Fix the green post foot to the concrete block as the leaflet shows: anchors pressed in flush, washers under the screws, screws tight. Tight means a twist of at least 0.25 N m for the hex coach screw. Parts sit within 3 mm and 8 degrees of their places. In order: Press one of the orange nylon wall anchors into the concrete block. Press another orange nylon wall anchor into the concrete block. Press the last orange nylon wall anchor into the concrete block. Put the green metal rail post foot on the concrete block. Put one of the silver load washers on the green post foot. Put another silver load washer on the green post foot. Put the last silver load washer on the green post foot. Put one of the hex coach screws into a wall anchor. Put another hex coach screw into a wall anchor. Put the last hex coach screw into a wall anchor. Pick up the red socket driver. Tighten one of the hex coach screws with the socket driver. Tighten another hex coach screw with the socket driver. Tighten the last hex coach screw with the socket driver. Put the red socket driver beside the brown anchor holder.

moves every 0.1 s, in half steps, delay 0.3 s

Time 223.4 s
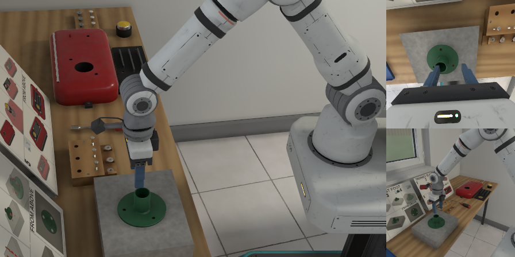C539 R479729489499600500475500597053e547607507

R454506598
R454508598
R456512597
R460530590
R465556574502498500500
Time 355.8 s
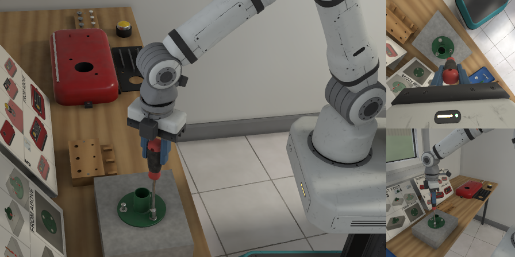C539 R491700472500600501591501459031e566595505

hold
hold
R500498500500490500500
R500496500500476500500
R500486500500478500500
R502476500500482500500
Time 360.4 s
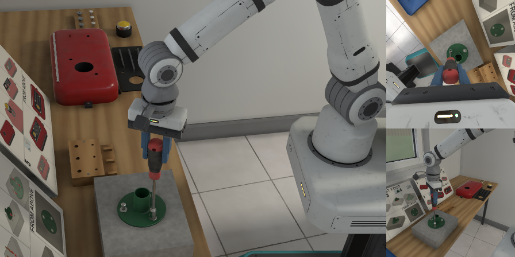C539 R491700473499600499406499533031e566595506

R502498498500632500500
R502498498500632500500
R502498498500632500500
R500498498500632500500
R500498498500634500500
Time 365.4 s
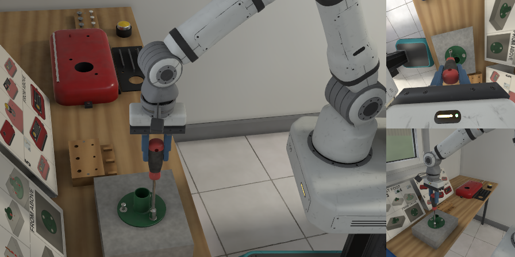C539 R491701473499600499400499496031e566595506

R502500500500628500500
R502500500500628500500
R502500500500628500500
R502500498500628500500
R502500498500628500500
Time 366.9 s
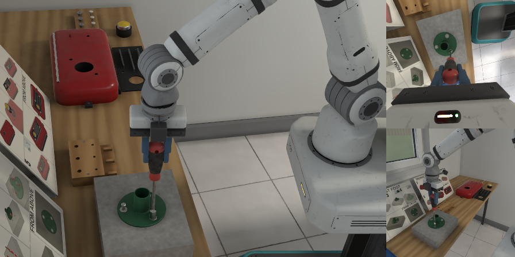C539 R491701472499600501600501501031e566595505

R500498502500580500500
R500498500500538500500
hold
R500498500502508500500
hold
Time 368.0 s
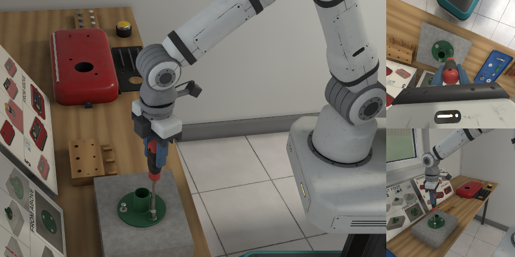C539 R491701472500600501564501423031e565596505

R502480500502448500500
R502492498500404500500
R502498498500380500500
R502500500500376500500
R504500501500374500500
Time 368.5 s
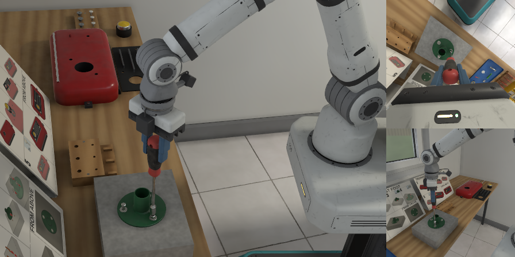C539 R491698472500600502580501440031e566595505

R503500503500374500500
R502498502500374500500
R502498502502374500500
R502498500502374500500
R502500500502374500500
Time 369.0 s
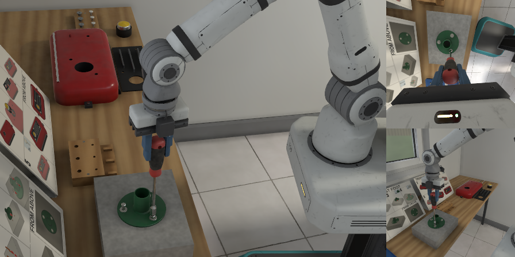C539 R492698472498600501586501551031e568594506

R500498502500374498500
R499498504500374498500
R500498502500374500500
R502500502502374502500
R500500502502374500500
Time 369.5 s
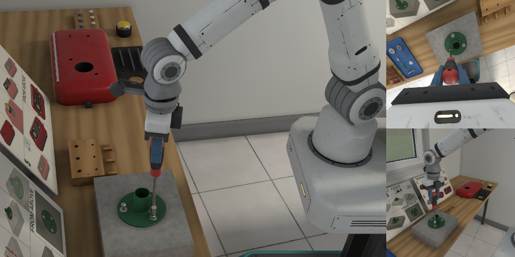C539 R492698473498600500504500600031e568594506

R498500502502374500500
R498498500500374500500
R500498500500374500500
R500498500500374500500
R498500502502374500500
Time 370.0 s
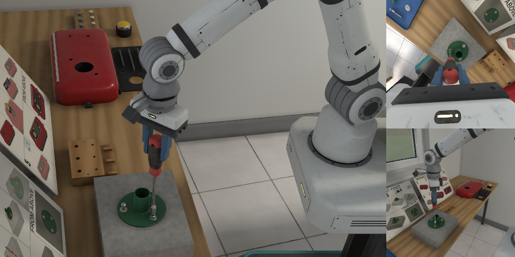C539 R491698473498600499408499539031e568594506

R496500499500374500500
R498498500500374500500
R498500498500374500500
R500504498502382500500
R500512498500424500500
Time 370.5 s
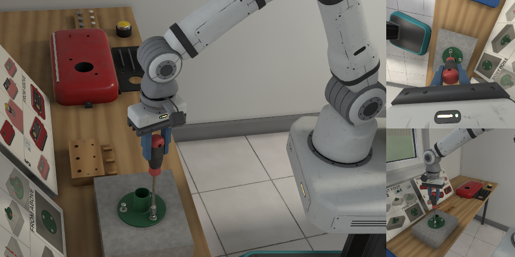C539 R491698473500600499423499436031e567595506

R500516500
R500512502500506500500
R500504502500526500500
R502500502500564500500
R502498502500602500500
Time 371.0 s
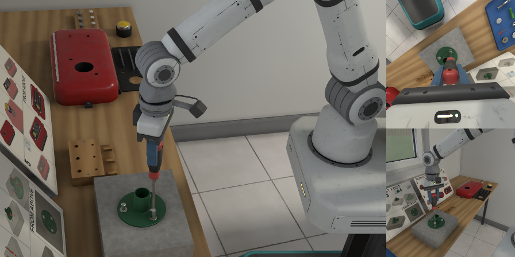C539 R491700473501600500479500402031e565595505

R502498502500624500500
R502498502500630500500
R502500502500632500500
R502500502500632500500
R502500502500632500500
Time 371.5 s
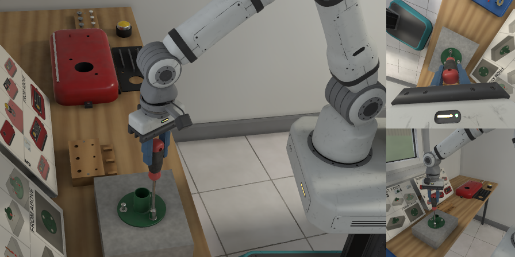C539 R491701473500600499420499440031e566595506

R502500500500632500500
R504500501500632500500
R502498500500632500500
R502498500500632500500
R502498498500630500500
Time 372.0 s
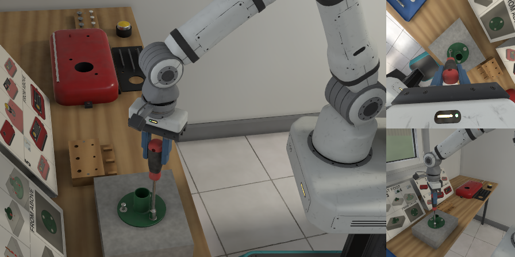C539 R491701473499600499406499534031e566595506

R502500498500628500500
R500500498500628500500
R500500498500628500500
R498500498500626500500
R500498500500626500500
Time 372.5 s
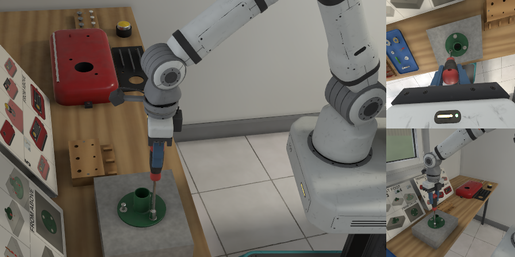C539 R492701473497600500501500600031e567595506

R498498500500628500500
R498498500500628500500
R498498500500626500500
R500498502500626502500
R500498502500628502500
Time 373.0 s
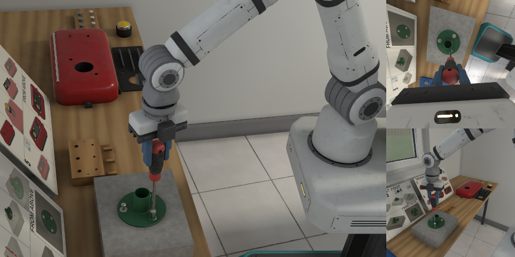C539 R491701472499600501590501544031e566595505

R500498502500628500500
R498498502500620500500
R500498502500578500500
R500498500
R500498500502506500500
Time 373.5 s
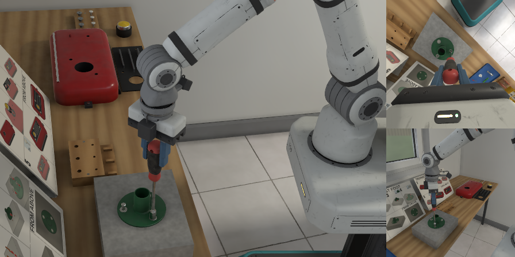C539 R491701472500600501580501440031e565596505

hold
hold
hold
R502498502500488502500
R502496502500476502500
R502488502500478502500
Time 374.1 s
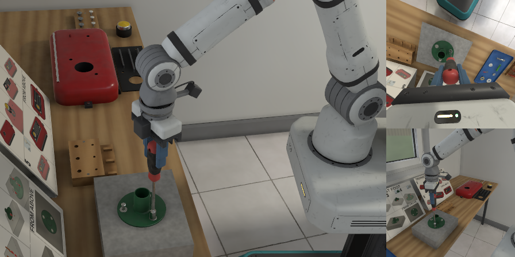C539 R491701472500600501564501423031e565596505

R500480500500482500500
R500482500502450500500
R502492498502408500500
R502500498500380500500
R502500500500376500500
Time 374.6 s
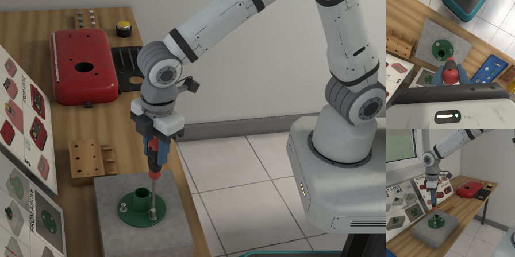C539 R491699473499600500574501432031e566595505

R502498502500374500500
R502498500502374500500
R500500500502374498500
R500500500500374498500
R500500502500374500500
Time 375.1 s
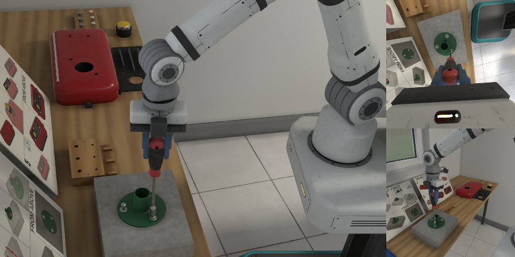C539 R491698473498600501598501521031e567595506

R502498502500376500500
R502498500502376500500
R500498500502374500500
R500500500500374500500
R500498502500374500500
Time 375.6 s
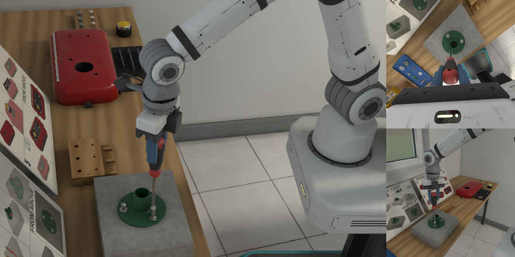C539 R491699473498600500537500593031e568594506

R500498502500374500500
R500498500502374500500
R500500500502374500500
R500500500502374500500
R500498500500374500500
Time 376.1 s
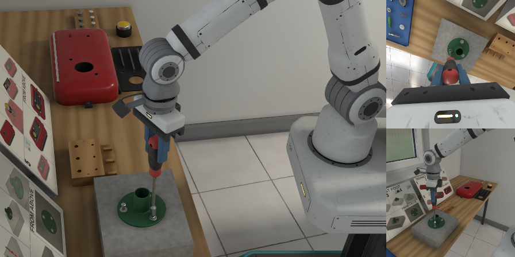C539 R491698473498600499426499568031e567594506

R500498500500374500500
R500498500500374500500
R498500500502374500500
R498502500500374500500
R500504500500382500500
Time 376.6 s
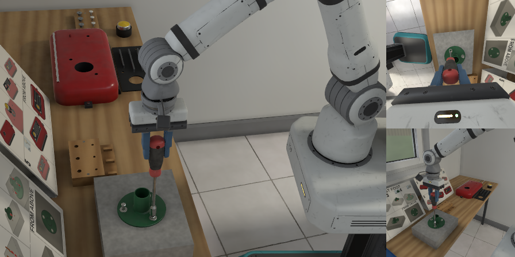C539 R491698473499600499406499465031e567595506

R500510500500424500500
R502516500
R500512500500504500500
R500504502500526500500
R500498500500560500500
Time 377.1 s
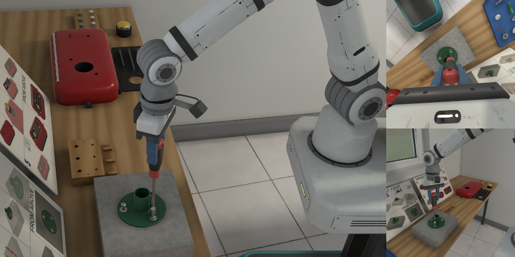C539 R491699473500600500473500404031e566595506

R502498500500592500500
R502500500500610500500
R502500502500614500500
R500500502500614500500
R500498500500612500500
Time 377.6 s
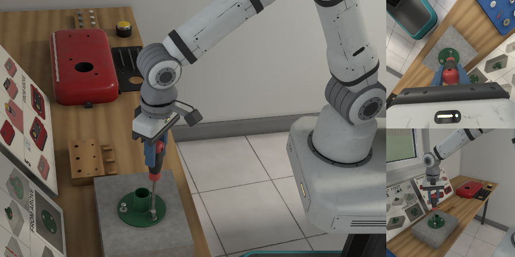C539 R491701473500600500444500417031e566595505

R500498500500612500500
R502500500500614500500
R502500500500614500500
R502500500500614500500
R500500500500614500500
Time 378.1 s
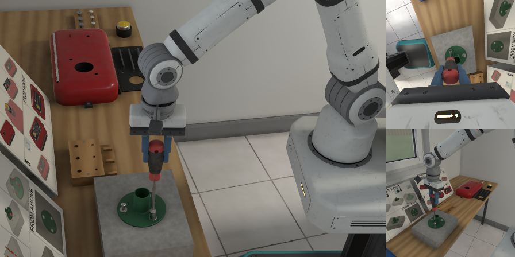C539 R491701473499600499400499500031e566595506

R500498500500608500500
R500498500500570500500
R500498500500530500500
hold
hold
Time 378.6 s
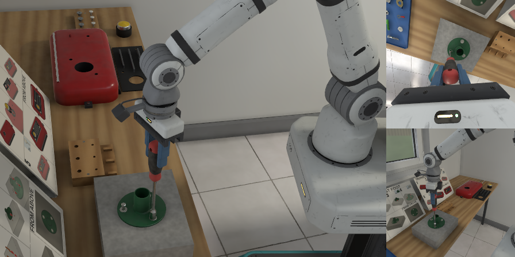C539 R491701473498600499444499583031e566595506

R500498500500540500500
R500498500500570500500
R502498500500560500500
hold
hold
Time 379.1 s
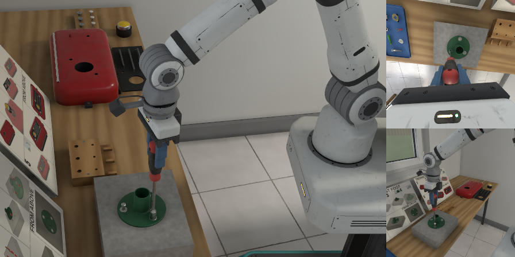C539 R491701473498600500462500592031e566595505

hold
R502498502500498500500
R502494502500488500500
R502472500500486500500
R500452500502486500500
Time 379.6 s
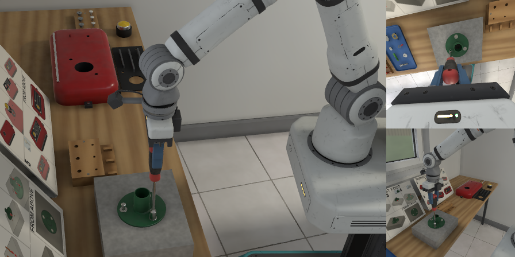C539 R491701473498600500484500599031e566595505

R497458497502456500500
R491482494500418500500
R482498490500394500500
R476500489500390500500
R468498489502392500500
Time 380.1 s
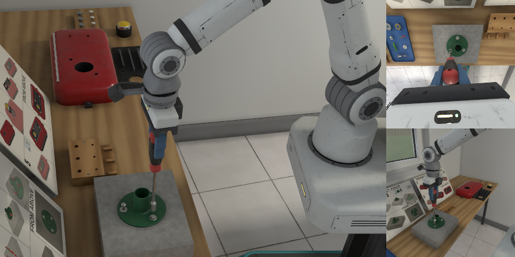C539 R491695473498600500467499595031e569594506

R462498494502394500500
R457500501500394500500
R457500509500396500500
R459498518500398502500
R466498525500398502500
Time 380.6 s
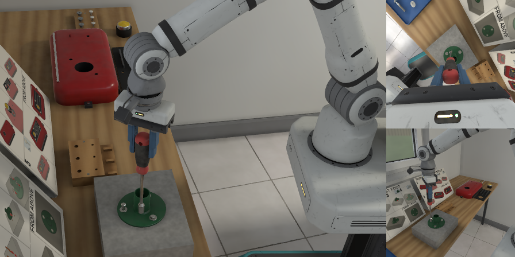C539 R484694470499600500402499522031e563597504

R476498527500398500500
R482500527502396500500
R487498520502394500500
R495498515500394500500
R498502508500394500500
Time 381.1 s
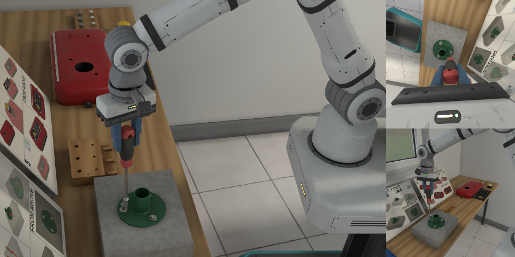C539 R475695475500600499422500437031e557600505

R500506502500398500500
R500506498500432500500
R500502500500472500500
hold
hold
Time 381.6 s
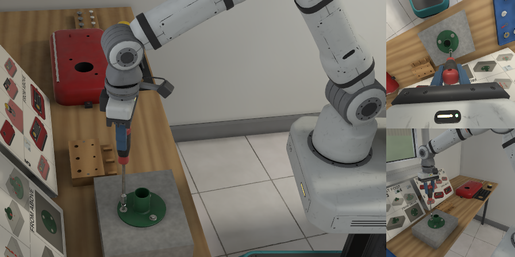C539 R474695478500600500493500400031e556601506

hold
R500506498
R502512498500504500500
R502512500500528500500
R500506502500554500500
R500502502500572500500
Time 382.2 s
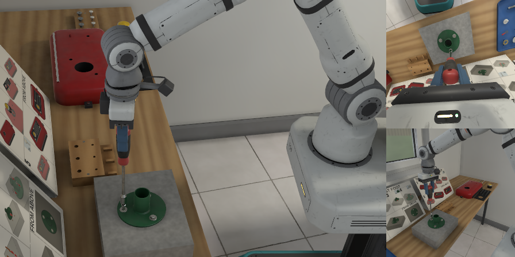C539 R474696478500600500506500400031e555601506

R500502500500574500500
R500502500500574500500
R502500500500574500500
R500500500500578500500
R500500500500580500500
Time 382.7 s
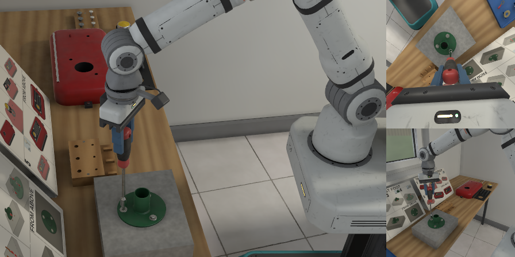C539 R474698478500600500462500407031e555601506

R500502500500580500500
R502502500500574500500
R500504500500538500500
R500504500500500500500
R500504502500488500500
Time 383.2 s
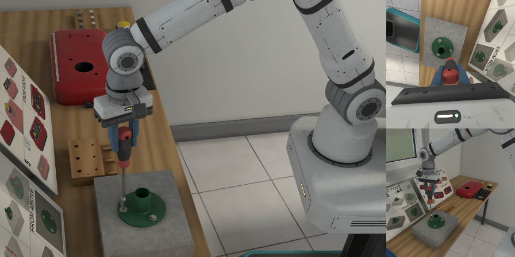C539 R474698478500600500412499452031e555601506

hold
hold
hold
R500500500500544500500
R502500500500590500500
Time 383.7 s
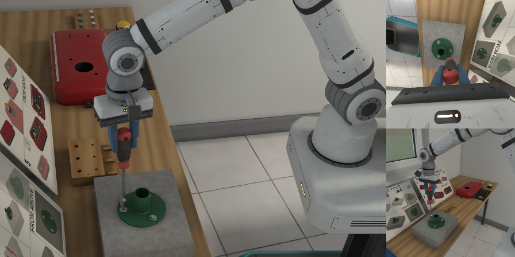C539 R474699478500600499410499457031e555601506

R502500500500618500500
R502500500500624500500
R502500500500624500500
R502500500500624500500
R502500500500624502500
